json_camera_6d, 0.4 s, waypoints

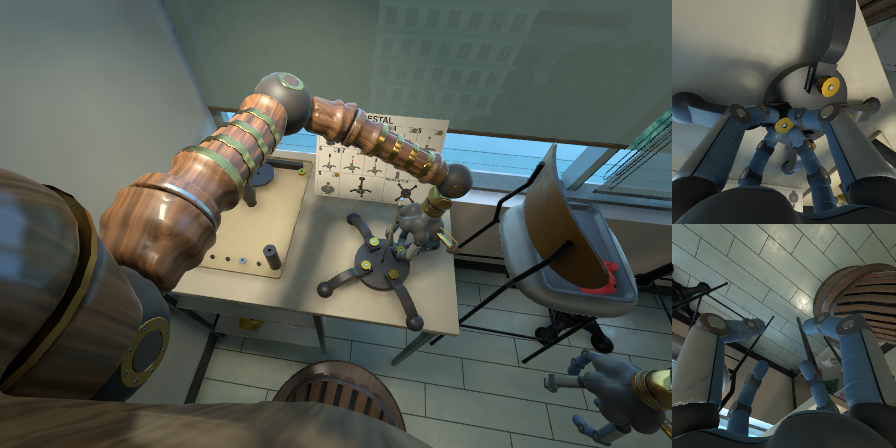R 557 394 659, 0 55 84, -95 -26 17, 80, tips 0 -50 179, 50 0 179, 0 50 179, -50 0 179. L 200 76 874, -27 62 74, -20 71 -67, 22, tips 0 22 179, 22 -1 179, -2 -20 178, -20 1 178. Base. Camera 1703, 0 -55 -84
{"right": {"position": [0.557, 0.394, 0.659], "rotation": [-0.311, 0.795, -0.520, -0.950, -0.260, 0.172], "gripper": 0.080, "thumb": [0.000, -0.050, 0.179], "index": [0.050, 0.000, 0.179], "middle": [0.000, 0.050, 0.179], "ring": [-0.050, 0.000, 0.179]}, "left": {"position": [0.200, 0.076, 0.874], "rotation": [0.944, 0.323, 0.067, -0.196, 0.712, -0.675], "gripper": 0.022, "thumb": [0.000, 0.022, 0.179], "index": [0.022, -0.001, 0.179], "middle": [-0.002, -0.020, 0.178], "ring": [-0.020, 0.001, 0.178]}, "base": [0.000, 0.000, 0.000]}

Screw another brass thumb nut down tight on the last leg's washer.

{"right": {"position": [0.557, 0.395, 0.659], "rotation": [-0.312, 0.796, -0.519, -0.950, -0.259, 0.173], "gripper": 0.079, "thumb": [0.000, -0.050, 0.179], "index": [0.050, 0.000, 0.179], "middle": [0.000, 0.050, 0.179], "ring": [-0.050, 0.000, 0.179]}, "left": {"position": [0.200, 0.076, 0.872], "rotation": [0.553, 0.724, -0.412, -0.787, 0.292, -0.543], "gripper": 0.007, "thumb": [0.000, 0.013, 0.174], "index": [0.009, 0.000, 0.171], "middle": [0.000, -0.009, 0.172], "ring": [-0.008, 0.000, 0.172]}, "base": [0.000, 0.000, 0.000]}
